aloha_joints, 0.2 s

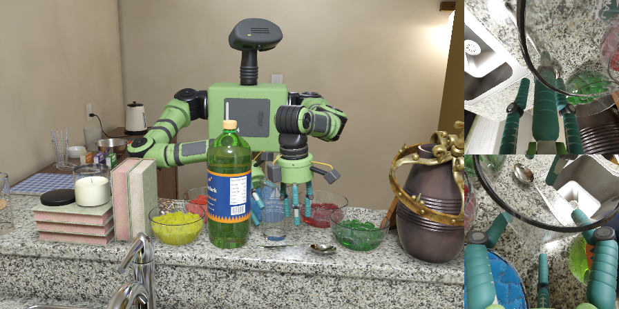R joints 65 21 -76 110 -152 64 7, 541 89 62, 65 50 -57, 75 -31 58, 89. L joints 89 11 -69 42 -110 107 114, 615 157 92, -4 10 -99, -100 7 5, 42. Torso joints 872. Camera 1544 96 491, -96 -10 -27, -10 99 1
[1.555, 0.185, -1.209, 0.725, -1.925, 1.876, 1.985, 0.41, 1.143, 0.371, -1.328, 1.925, -2.648, 1.116, 0.128, 0.87, 0.872]

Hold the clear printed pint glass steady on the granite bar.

[1.555, 0.185, -1.210, 0.727, -1.925, 1.876, 1.986, 0.41, 1.141, 0.373, -1.328, 1.931, -2.653, 1.120, 0.131, 0.80, 0.872]
